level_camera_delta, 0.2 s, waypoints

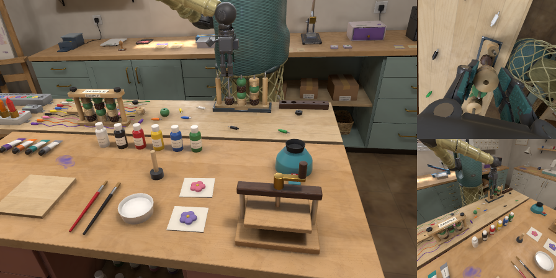R 51 445 1314, 0 100 0, 19 0 98, 40. Base. Camera 1467, -4 51 86, 100 7 0

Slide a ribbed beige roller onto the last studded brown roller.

R500511500500500500490 B500500500
